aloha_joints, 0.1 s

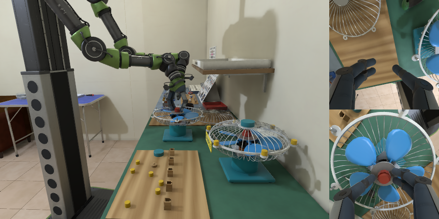R joints -34 25 60 -37 -70 -108, 581 44 157, -2 0 -100, -87 50 2, 35, tips 0 -27 145, 12 25 146, -12 26 146. L joints 13 19 72 38 -105 72, 557 267 173, 0 -1 -100, -18 -98 1, 36, tips 0 27 146, 12 -26 146, -12 -26 147. Torso joints 831. Base. Camera 764 -911 407, -24 94 -25, 97 24 -3
[0.233, 0.332, 1.250, 0.662, -1.840, 1.258, 0.28, 0.000, 0.027, 0.146, 0.012, -0.026, 0.146, -0.012, -0.026, 0.147, -0.595, 0.443, 1.039, -0.651, -1.219, -1.880, 0.28, 0.000, -0.027, 0.145, 0.012, 0.025, 0.146, -0.012, 0.026, 0.146, 0.831, 0.000, 0.000, 0.000]

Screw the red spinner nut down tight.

[0.233, 0.334, 1.246, 0.662, -1.839, 1.257, 0.28, 0.000, 0.027, 0.146, 0.012, -0.025, 0.146, -0.012, -0.025, 0.147, -0.544, 0.346, 1.184, -0.378, -0.929, -2.530, 0.27, 0.000, -0.027, 0.146, 0.012, 0.023, 0.147, -0.012, 0.024, 0.147, 0.831, 0.000, 0.000, 0.000]
